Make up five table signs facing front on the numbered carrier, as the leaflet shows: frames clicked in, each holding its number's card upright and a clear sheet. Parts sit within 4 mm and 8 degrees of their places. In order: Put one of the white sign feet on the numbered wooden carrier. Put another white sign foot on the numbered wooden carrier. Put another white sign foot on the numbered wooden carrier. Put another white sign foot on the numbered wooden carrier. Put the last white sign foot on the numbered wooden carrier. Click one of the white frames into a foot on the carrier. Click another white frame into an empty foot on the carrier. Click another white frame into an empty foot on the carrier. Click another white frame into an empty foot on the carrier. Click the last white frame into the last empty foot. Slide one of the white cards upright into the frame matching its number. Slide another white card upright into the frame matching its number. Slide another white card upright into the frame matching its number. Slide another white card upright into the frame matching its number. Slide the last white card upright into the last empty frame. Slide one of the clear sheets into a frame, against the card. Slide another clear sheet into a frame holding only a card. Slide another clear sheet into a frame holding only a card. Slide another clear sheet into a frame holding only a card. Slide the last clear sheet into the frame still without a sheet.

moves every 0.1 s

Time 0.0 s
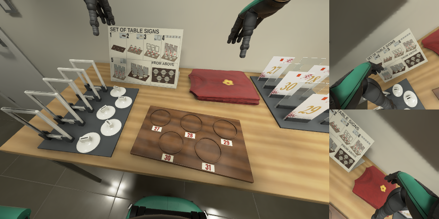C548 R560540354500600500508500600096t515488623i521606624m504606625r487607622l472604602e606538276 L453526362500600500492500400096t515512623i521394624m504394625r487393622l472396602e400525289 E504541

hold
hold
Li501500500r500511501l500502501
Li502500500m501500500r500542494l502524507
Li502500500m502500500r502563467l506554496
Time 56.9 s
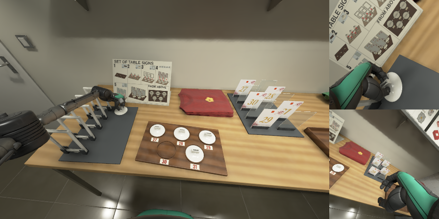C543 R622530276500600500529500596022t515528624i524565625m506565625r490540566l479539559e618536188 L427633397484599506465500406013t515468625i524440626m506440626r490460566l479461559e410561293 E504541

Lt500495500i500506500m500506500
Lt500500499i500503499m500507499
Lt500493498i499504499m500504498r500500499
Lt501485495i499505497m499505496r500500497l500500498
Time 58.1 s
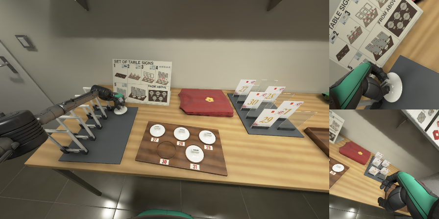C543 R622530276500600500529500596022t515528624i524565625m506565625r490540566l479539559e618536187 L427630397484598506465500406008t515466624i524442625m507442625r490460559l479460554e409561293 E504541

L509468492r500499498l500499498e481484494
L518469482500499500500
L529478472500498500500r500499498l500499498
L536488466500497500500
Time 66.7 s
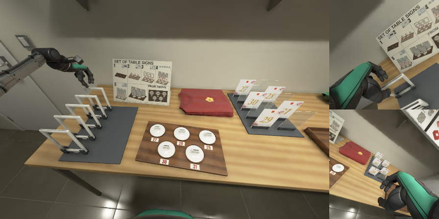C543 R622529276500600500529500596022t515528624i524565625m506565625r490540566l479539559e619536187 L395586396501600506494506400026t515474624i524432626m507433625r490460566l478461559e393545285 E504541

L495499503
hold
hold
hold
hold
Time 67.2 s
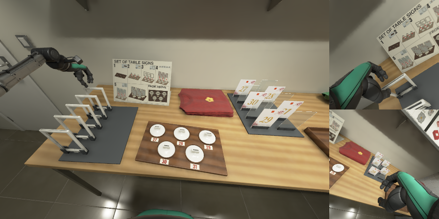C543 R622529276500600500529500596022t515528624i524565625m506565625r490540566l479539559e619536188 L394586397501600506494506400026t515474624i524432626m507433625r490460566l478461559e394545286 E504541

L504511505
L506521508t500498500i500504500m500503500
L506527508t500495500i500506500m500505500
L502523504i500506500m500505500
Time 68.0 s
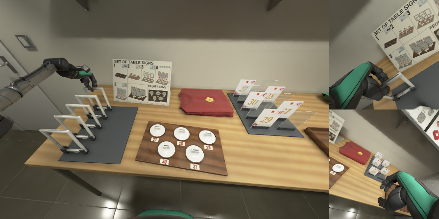C543 R622529276500600500529500596022t515528624i524565625m506565625r490540566l479539559e619536188 L396596399501600506494506400009t515467624i524444626m507442626r490460566l478461559e398549289 E504541

Li500503499m500506500
Lt500500499m500506500
Lt500494498i499504499m500501499
Lt501486496i498507498m499503497r500499498l501499498
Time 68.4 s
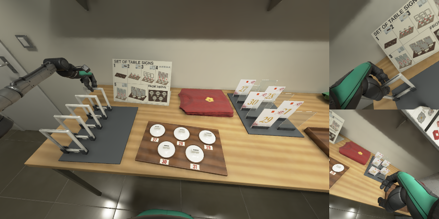C543 R622529276500600500529500596022t515528624i524565625m506565625r490540566l479539559e618536188 L396596399501600506494506400006t515468624i524446626m507446626r490460566l478461559e398549289 E504541

Lt502480494i497509497m499506496r500500497
Li497510496m499507496l501499497
Lm499508496r500500497
Li498511496r500500497l500500498
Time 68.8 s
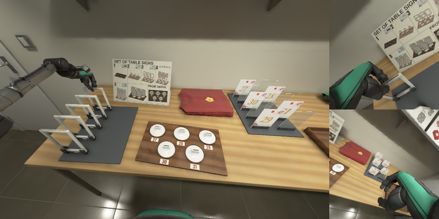C543 R622529276500600500529500596022t515528624i524565625m506565625r490540566l479539559e618536188 L396596399501600506494506400004t515465624i524446626m506446625r490460562l479460556e398549289 E504541

L500498499r500500497l500500498
L500488499r500500497l500500498
L500477500
L500468500r500499497l500499498
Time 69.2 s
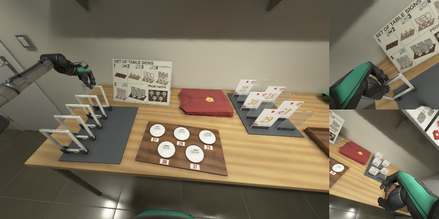C543 R622529276500600500529500596022t515528624i524565625m506565625r490540566l479539559e619536188 L396590399501600506494506400004t515465624i525446626m506446625r490460559l479460554e397547288 E504541

L503468499
L517475494e492490494
L533483489r500499499l500499498e488493490
L547491484500501500500
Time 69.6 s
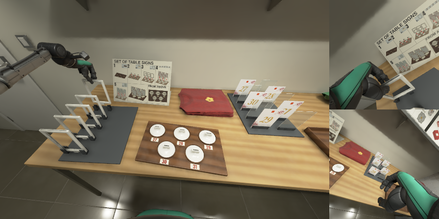C543 R622529276500600500529500596022t515528624i524565625m506565625r490540566l479539559e619535188 L404581396500600506494506400004t515465624i524447626m506446625r490459557l478459551e394543286 E504541

L553495482
L556498481499501500500r500499499
L556498481499501500500
L555499481500502500500
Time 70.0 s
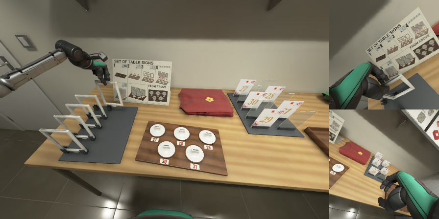C543 R622529276500600500529500596022t515528624i524565625m506565625r490540566l479539559e619535188 L427580389500600506493506400004t515465624i524447626m506446625r490458556l478458551e392544284 E504541

L555500481
L555499481e505499505
L556498481499501499500
L556498481
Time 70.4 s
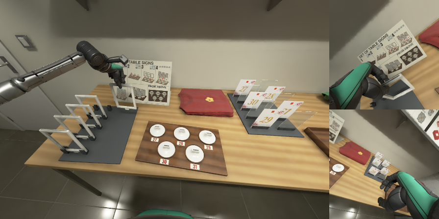C543 R622529276500600500528500596022t515528624i524565625m506565625r490540566l479539559e619536188 L449580381501600506491506401004t515465624i524447626m506446625r490458556l478458550e394544286 E504541

L556500481499502500500
L555499482
L555499482e520500517
L555498481500501499500
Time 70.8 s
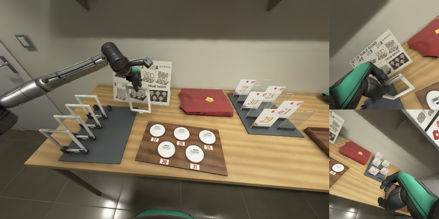C543 R622529276500600500529500596022t515528624i524565625m506565625r490540566l479539559e619535188 L471580373501600506490506401004t515465624i524447626m506446625r490458556l478458550e401546292 E504541

L555498481
L556498481500502500500
L556499481
L555499481e535498518
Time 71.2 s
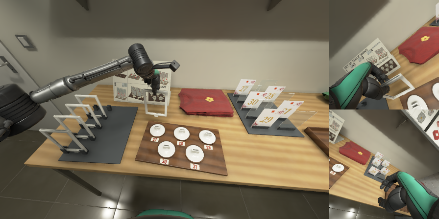C543 R622529276500600500529500596022t515528624i524565625m506565625r490540566l479539559e619535188 L491579366501600506488506401004t515465624i524447626m506446625r490458556l478458550e412546299 E504541

L555499481500501500500
L555498481
L555499481500501500500
L555499481
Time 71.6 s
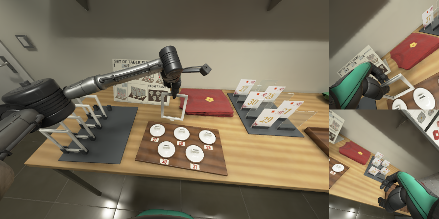C543 R622529276500600500529500596022t515528624i524565625m506565625r490540566l479539559e619535188 L515579357501600506487506401004t515465624i524447626m506446625r490458556l478458550e428546305 E504541

L555499481500501499500e545496508
L555498481500502499500
L555498481501503500500
L555499480
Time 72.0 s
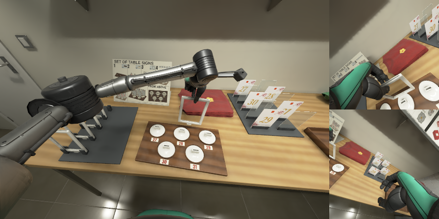C543 R622530276500600500529500596022t515528624i524565625m506565625r490540566l479539559e618536188 L538579350501600506484506401004t515465624i524447626m506446625r490458556l478458550e447545307 E504541

L554499481e549494496
L549499483500500499500e544484495
L542499486e537479494
L528498490e526483494
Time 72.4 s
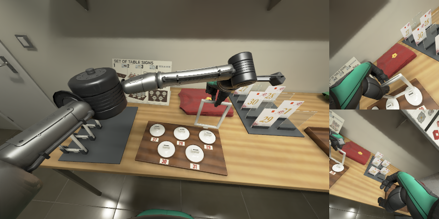C543 R622529276500600500529500596022t515528624i524565625m506565625r490540566l479539559e618535188 L556578343501600506484506401004t515465624i524447626m506446625r490458556l478458550e465539305 E504541

L516498494e515488496
L506498498
hold
hold
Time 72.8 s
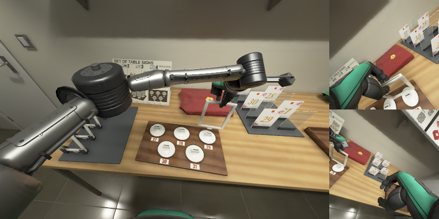C543 R622529276500600500529500596022t515528624i524565625m506565625r490540566l479539559e619535188 L559578342501600506484506401004t515465624i524447626m506446625r490458556l478458550e469537304 E504541

Li497511496m500507497r500499500
hold
hold
hold
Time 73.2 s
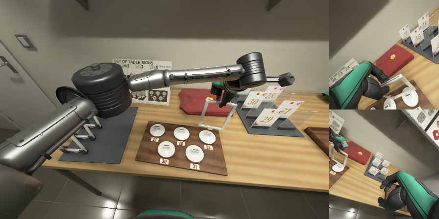C543 R622529276500600500529500596022t515528624i524565625m506565625r490540566l479539559e619535188 L559578342502600506484506401004t514465624i525447626m506445626r490457556l478458550e469537304 E504541

L501505500499498500500
L502511500499497500500
L503514499499497500500
L503512499
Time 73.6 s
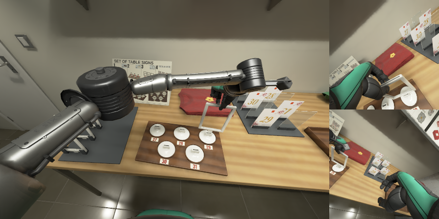C543 R622529276500600500529500596022t515528624i524565625m506565625r490540566l479539559e619535188 L560582342501600505487505401004t514465624i525447626m506445626r490457556l478458550e470538303 E504541

L502507499
hold
hold
L499500500
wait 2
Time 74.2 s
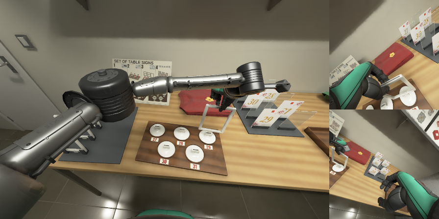C543 R622529276500600500529500596022t515528624i524565625m506565625r490540566l479539559e619535188 L560584342501600505488505401004t514465624i525447626m506445626r490457556l478458550e471539303 E504541

hold
L499499500501497500500
L498499500502495500500
L499500500502496500500
hold
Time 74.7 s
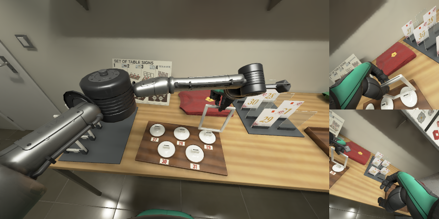C543 R622529276500600500529500596022t515528624i524565625m506565625r490540566l479539559e619535188 L560583342501600507492507401004t514465624i525447626m506445626r490457556l478458550e472539303 E504541

hold
hold
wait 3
L500503499t504482494i496511495m500508496
L500507499
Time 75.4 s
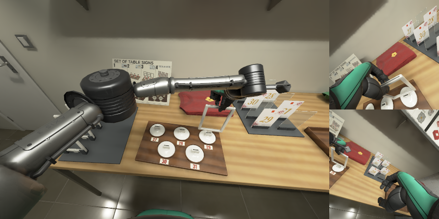C543 R622529276500600500529500596022t515528624i524565625m506565625r490540566l479539559e619535188 L560584342501600507492507401004t514465624i524447626m506445626r490457556l478458550e472539303 E504541

L500509499
L500508500
hold
hold
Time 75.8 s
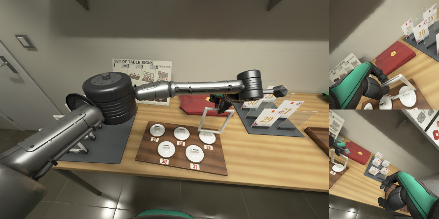C543 R622529276500600500529500596022t515528624i524565625m506565625r490540566l479539559e619535188 L560587342501600507492507401004t514465624i523447626m507446625r490457556l478458550e472541303 E504541

L500500500
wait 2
L499501500t505471487i497516493m498513493l501500501
L499503500t508457476i495523488m498520488r500500501
L500505500t508455473i494525486m498521486
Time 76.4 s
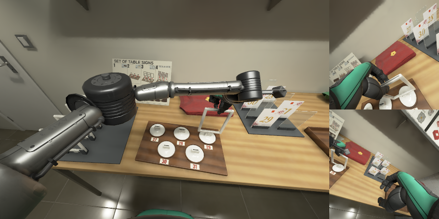C543 R622529276500600500529500596022t515528624i524565625m506565625r490540566l479539559e619535188 L560588342501600507492507401003t514464624i524447626m505446625r490457556l478458551e472541303 E504541

L500505500i493526486m499522486r499500500
L500506499
L500507499r500500499
L500509499
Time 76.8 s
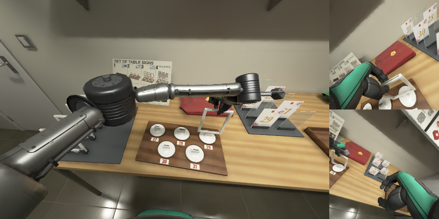C543 R622529276500600500529500596022t515528624i524565625m506565625r490540566l479539559e619535188 L560589342502600507492508401002t514464624i524447626m506446625r490457557l479458551e472542303 E504541

L500511500
L500513500
L500515500e501503499
L501510501t507466478i494521489l500500499e501502499
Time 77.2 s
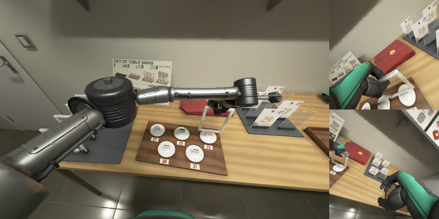C543 R622529276500600500529500596022t515528624i524565625m506565625r490540566l479539559e618536188 L560593342501600507492507401000t515453620i523452624m506452622r490457556l479458551e472544302 E504541

L501505500e501501499
L500504499i493522488m498516490e501502500
Lm498517489
hold
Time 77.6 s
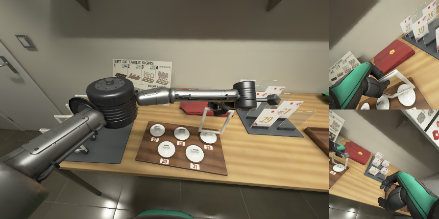C543 R622529276500600500529500596022t515528624i524565625m506565625r490540566l479539559e619536188 L560594342501600507492507401000t515453621i524452625m506452622r490457556l478458550e472544303 E504541

L500503501
Lt506466478
L500501500
L500495500
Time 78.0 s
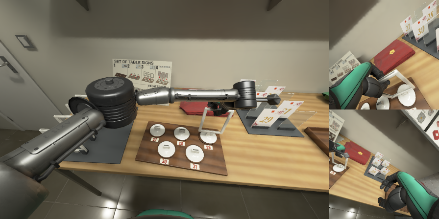C543 R622529276500600500529500596022t515528624i524565625m506565625r490540566l479539559e619535188 L560594342501600507492507401000t515453621i524452625m506453623r490457556l478458550e472544303 E504541

L500488501i492522487m498517489
L500482501t506465477i492523487
L500479500
L499480499t507465477
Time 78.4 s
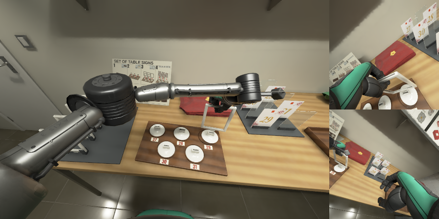C543 R622529276500600500529500596022t515528624i524565625m506565625r490540566l479539559e618535188 L560588342501600507492507401000t515453621i524452625m506453623r490457556l478458550e472541303 E504541

L499482500
L500489500
Lm498517488
L500499500
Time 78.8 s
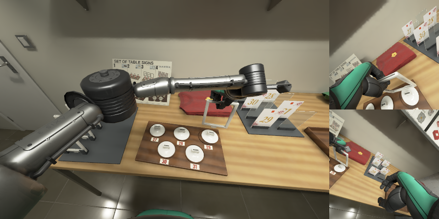C543 R622529276500600500528500596022t515528624i524565625m506565625r490540566l479539559e619535188 L560583342501600507492507401000t515453621i524452625m506453623r490457556l478458550e472539303 E504541

hold
hold
hold
hold
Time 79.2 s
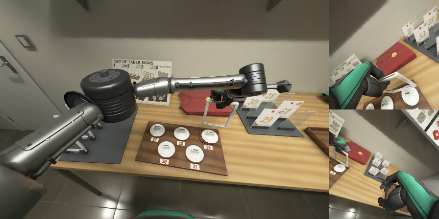C543 R622529276500600500529500596022t515528624i524565625m506565625r490540566l479539559e619535188 L560583342501600507492507401000t515453621i524452625m506453623r490457556l478458550e472539303 E504541

L503506499498498503500
L506511499497496506500
L508514499497496507500
L507511499497497507500
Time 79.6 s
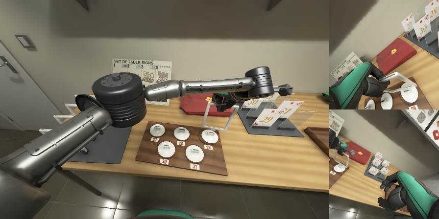C543 R622529276500600500529500596022t515528624i524565625m506565625r490540566l479539559e618535188 L562588341494600503496503400000t515453621i524452625m506453623r490457556l478458550e478540300 E504541

L504507499
L501502500500499502500
hold
hold
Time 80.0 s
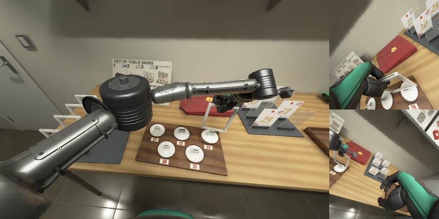C543 R622529276500600500529500596022t515528624i524565625m506565625r490540566l479539559e619535188 L563589341490600502498502400000t515453621i524452625m506453623r490457556l478458550e482540298 E504541

hold
hold
hold
L500501499
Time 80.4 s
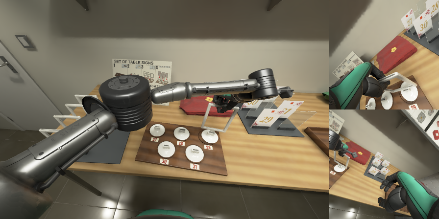C543 R622529276500600500529500596022t515528624i524565625m506565625r490540566l479539559e618535188 L563589341490600502498502400000t515453621i524452625m506453623r490457556l478458550e482540298 E504541

L500503499
L500505499
L500505500
L500505500
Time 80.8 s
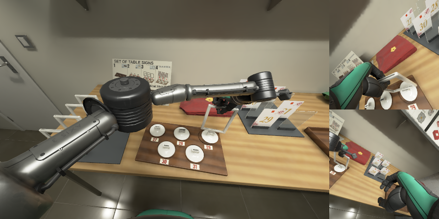C543 R622529276500600500529500596022t515528624i524565625m506565625r490540566l479539559e619535188 L563591341490600502498502400000t515453621i524452625m506453623r490457556l478458550e482541298 E504541

L500504500
L500504499t508465476i491524486
L500504499
L500504500e500498500
